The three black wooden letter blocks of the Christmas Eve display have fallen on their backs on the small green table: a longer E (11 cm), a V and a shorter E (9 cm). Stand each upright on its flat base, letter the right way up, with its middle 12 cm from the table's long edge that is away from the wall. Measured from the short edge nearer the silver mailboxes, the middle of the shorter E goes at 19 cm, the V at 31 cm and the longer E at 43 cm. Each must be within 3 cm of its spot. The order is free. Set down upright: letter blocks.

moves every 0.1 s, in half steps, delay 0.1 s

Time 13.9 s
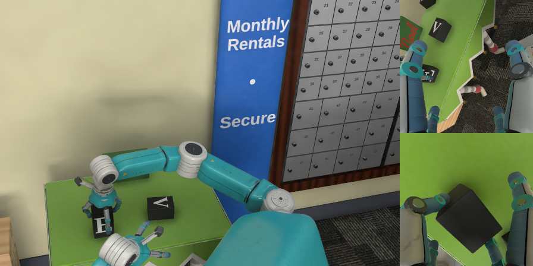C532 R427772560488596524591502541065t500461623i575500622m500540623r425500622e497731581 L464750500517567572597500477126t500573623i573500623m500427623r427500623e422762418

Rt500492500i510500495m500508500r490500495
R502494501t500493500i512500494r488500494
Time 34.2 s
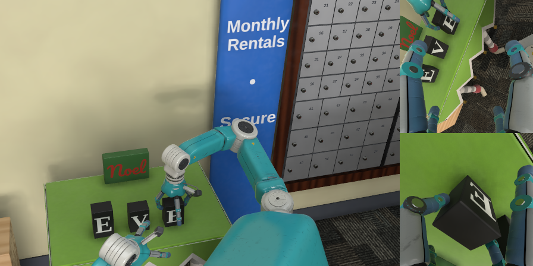C532 R484777577497599513404501472066t500461623i585500617m500540623r416500618e541730618 L464750500517567572597500477126t500573623i573500623m500427623r427500623e422762418

Ri510500493r495500496
Ri510500492r491500493
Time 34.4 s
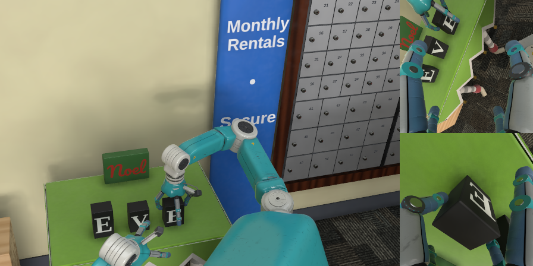C532 R484777577497599513404501472076t500455623i586500617m500545623r414500617e540730617 L464750500517567572597500477126t500573623i573500623m500427623r427500623e422762418

Ri507500494
R503492499i505500496r494500495
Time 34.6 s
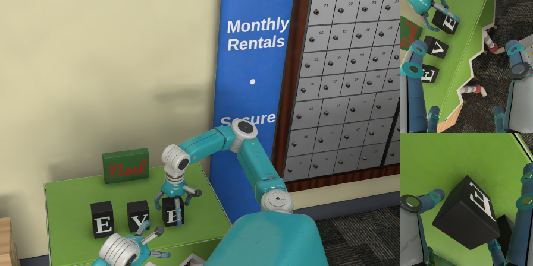C532 R484777577497599513404501472082t500452623i592500612m500547623r411500615e540730617 L464750500517567572597500477126t500573623i573500623m500427623r427500623e422762418

R503484499
R503466499r497500497
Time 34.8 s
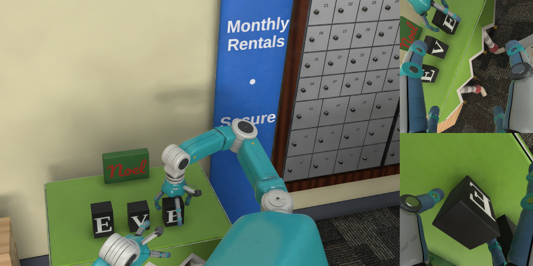C532 R484776577497599513404501472082t500452623i596500609m500548623r408500612e540730617 L464750500517567572597500477126t500573623i573500623m500427623r427500623e422762418

R504448495
R512432485r498500498e501466490
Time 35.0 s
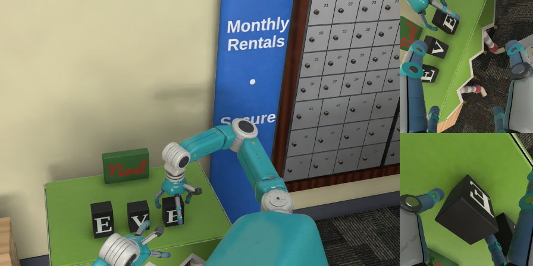C532 R484772577497599513404501472082t500452623i596500608m500548623r409500613e540728617 L464750500517567572597500477126t500573623i573500623m500427623r427500623e422762418

R522426474
R539426454
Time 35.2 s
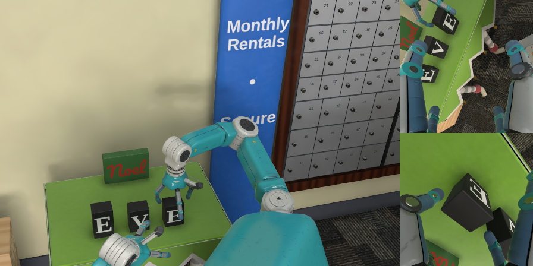C532 R485767576497599513404501472082t500452623i596500608m500548623r409500613e541726616 L464750500517567572597500477126t500573623i573500623m500427623r427500623e422762418

R555432439r496500497
R562440430
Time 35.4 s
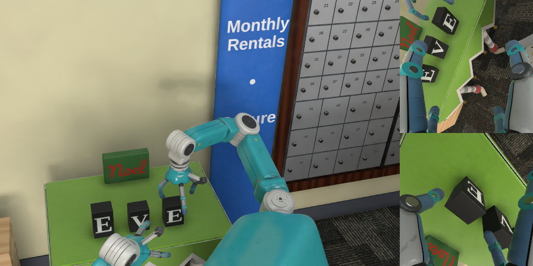C532 R490757570497599513404500472083t500452623i596500609m500548623r410500614e540719614 L464750500517567572597500477126t500573623i573500623m500427623r427500623e422762418

R562448430498500499500e498458480
R550462445r497500497
